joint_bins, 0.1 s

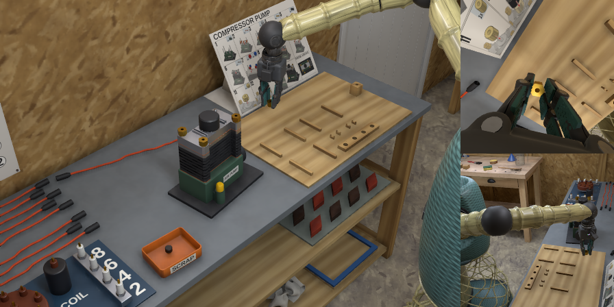R joints 128 44 46 97 -65 -74 -55, 779 -304 117, 0 -1 -100, -100 -6 0, 22. Torso joints 503. Camera 92 1217 1197, 38 -69 -62, -88 -48 -1

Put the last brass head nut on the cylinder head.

127 123 135 125 131 124 99 0 128
